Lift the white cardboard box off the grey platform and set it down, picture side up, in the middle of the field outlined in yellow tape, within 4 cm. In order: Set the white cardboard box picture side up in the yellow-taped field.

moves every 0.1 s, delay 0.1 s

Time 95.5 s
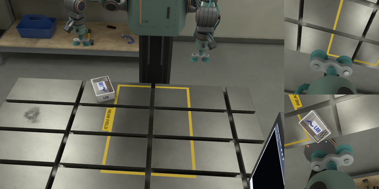C542 R432673527500600500400500507040e417596597 L557669491500600501400499508040e573596569

hold
R502503500500502500500
R505508499500506500500
R508513497500511500500
R511517496500514500500
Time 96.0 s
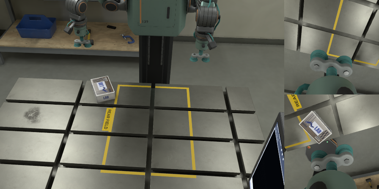C542 R434677526500600500402500519040e417597594 L557669491500600501400500507040e573596569

R512521496500516500500
R513523496500518500500
R513523496500519500500
R513524496499518500500
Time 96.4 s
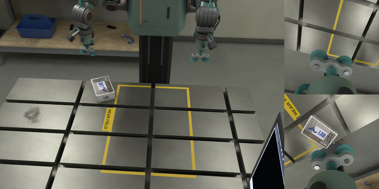C542 R440687524500600500411500545040e416602588 L557669491500600501400500507040e573596569

R512524496499518499500
R511524496500519499500
R511525497500519500500
R510526497499518500500
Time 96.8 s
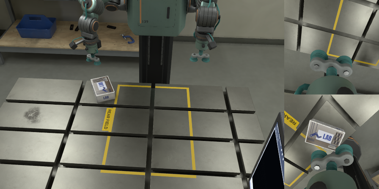C542 R445699523500600500427500568040e415607581 L557669491500600501400500507040e573596569

R510525497499518500500
R508525497500519500500
R507526498500519499500
R506527498499518499500
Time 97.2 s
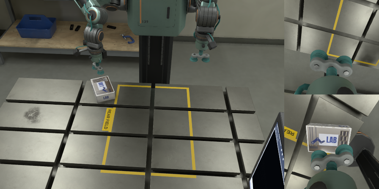C542 R448709522500600500446500584040e415614574 L557669491500600501400500507040e573596569

R505525499499516500500e496518487
R503521499500514500500
R502516499500509500500
R501512500
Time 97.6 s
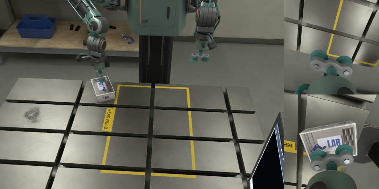C542 R450718521500600500464500593040e414620569 L557669491500600501400500507040e573596569

R501507500
hold
R500500500
hold
R500500500500500500460
R500505501500501500500
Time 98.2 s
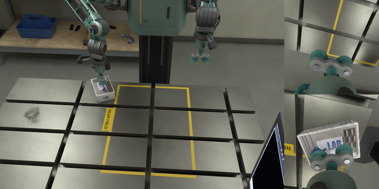C542 R450720521500600500464500593040e415621568 L557669491500600501400500507040e573596569

R500513501
R500518501499501500500
R500517500
R500513500500501499500
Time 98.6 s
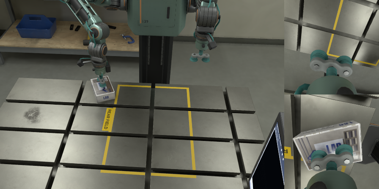C542 R450727521500600499465501594000e414625566 L557669491500600501400500507040e573596569

R500509500
R500505500
hold
hold
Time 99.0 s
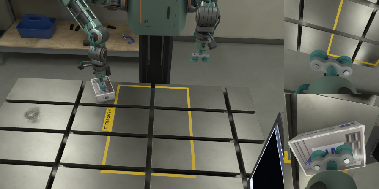C542 R450728521500600499466501594000e414626565 L557669491499600500400499507040e573596569

R500502501
R500495500
R501485500
R505474496
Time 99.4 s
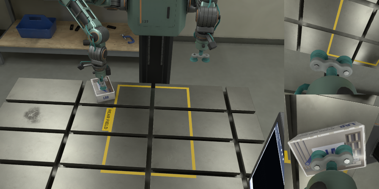C542 R450726521501600499466501594000e414625566 L557669491500600501400500507040e573596569

R511469491
R522473480
R532481471
R538491465
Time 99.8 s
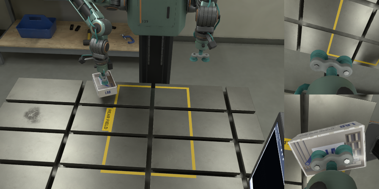C542 R457715515501600499466501594000e424619564 L557669491500600500400500507040e573596569

R540498463
R540500464
R539500465
R540500464
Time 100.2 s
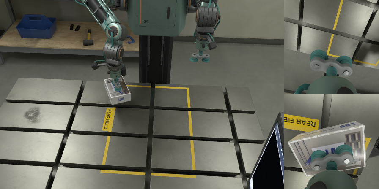C542 R474714499500600500466500594000e444624554 L557669491500600501400500507040e573596569

R540500463
R539501463
R539502463
R538505463499501501500
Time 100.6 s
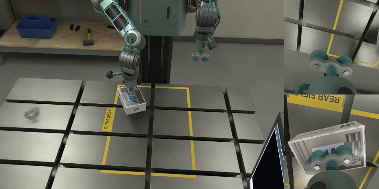C542 R491714483501600500466500594000e469635548 L557669491500600501400500507040e573596569

R536508464499501500500
R531516470e544562498
R523525478e523559499
R512528488e507540499
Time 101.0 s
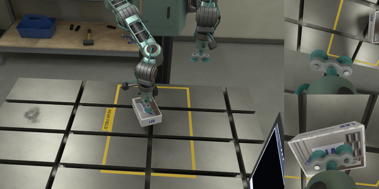C542 R507719470500600500466500594000e489661547 L557669491499600501400499507040e573596569

R504525495499500500500e500522498
R500518498e497509499
R499511498e497504498
hold
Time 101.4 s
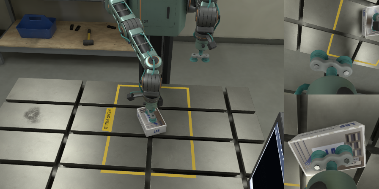C542 R509728468500600499466501594000e488667547 L557669491500600501400500507040e573595569

R498504500
hold
hold
R498504500501500500530
hold
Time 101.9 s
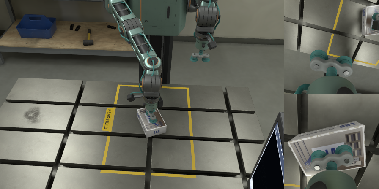C542 R509728468500600499466501594000e488667547 L557669491500600500400499507040e573595569

hold
hold
hold
hold
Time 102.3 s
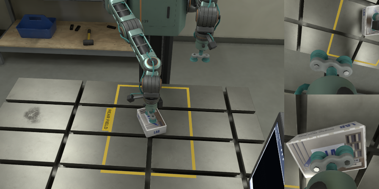C542 R509729467500600499466501594040e488667547 L557669491500600501400499507040e573596569

R499499501
R499490501
R499477501
R498464506
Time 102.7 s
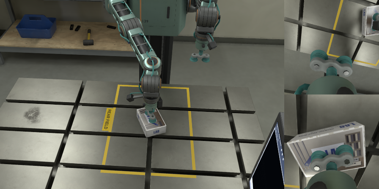C542 R508726468500600500466501594040e488662547 L557669491500600501400500507040e573595569

R497457513
R495456519
R493460523
R494468522
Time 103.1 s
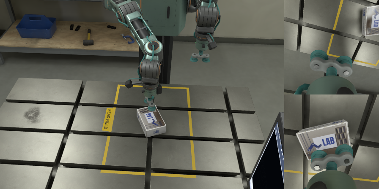C542 R506706475500600499466501594040e484638550 L557669491499600501400499507040e573595569

R495477517
R497488510
R499497503500500500500
R500500500
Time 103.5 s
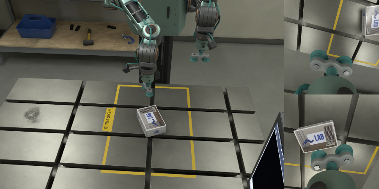C542 R505700480500600499466501594040e480629553 L557669491500600501400499507040e573595569

hold
hold
hold
hold
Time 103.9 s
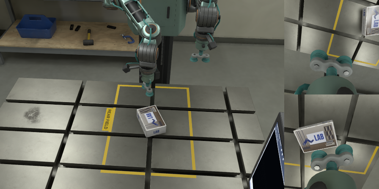C542 R505700480500600499466501594040e480629553 L557669491500600501400500507040e573595569

hold
hold
hold
hold
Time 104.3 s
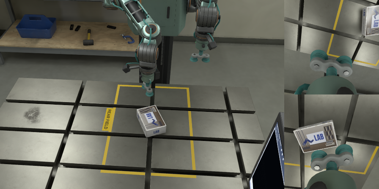C542 R505700480500600499466501594040e480629553 L557669491500600501400500507040e573595569

hold
hold
hold
hold
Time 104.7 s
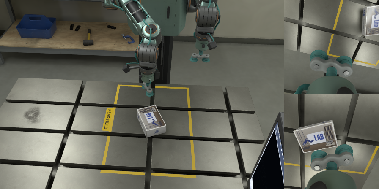C542 R505700480500600499466501594040e480629553 L557669491500600501400500507040e573595569

done
